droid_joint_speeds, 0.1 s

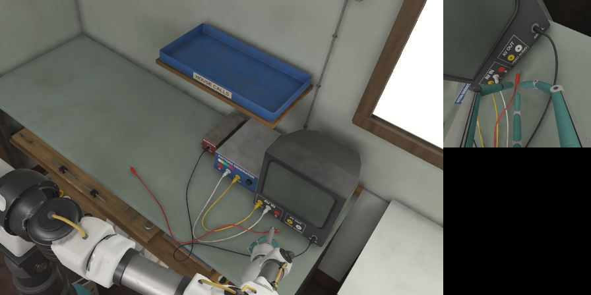R joints 97 84 -135 92 -155 -7 59, 555 -492 40, 78 23 -59, -56 -17 -81, 22, tips 0 -17 200, 15 9 200, -15 9 200. Torso joints 394. Base. Camera -183 -690 1283, 58 34 -74, 57 -81 8

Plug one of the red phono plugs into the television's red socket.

[-1.07, 0.00, 0.83, -0.22, 1.45, -0.40, -1.49, 0.87, 0.000, 0.000, 0.000, 0.000, 0.000, 0.000, 0.000, 0.000, 0.000, 0.000, 0.000, 0.000, 0.00]
